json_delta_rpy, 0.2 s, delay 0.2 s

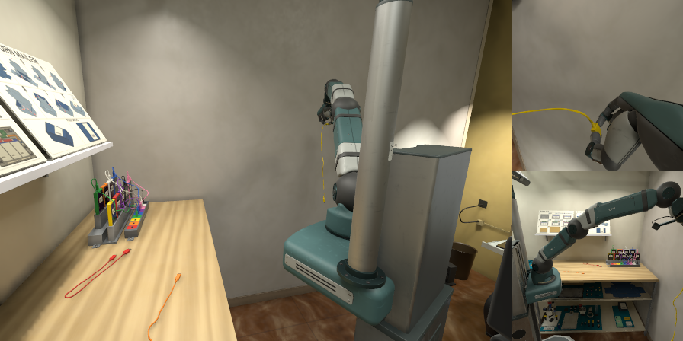R 553 -567 477, -10 -58 -81, 99 -17 0, 4, tips 17 33 107, 18 60 108, 7 45 62. Base. Camera -267 618 501, 75 -62 -20, -63 -77 3

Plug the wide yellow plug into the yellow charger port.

{"arm": {"position": {"x": -0.1, "y": 0.4, "z": 0.1}, "grip": 0.00}, "base": {"forward": 19.5, "left": 0.0, "turn_left": 0.1}}
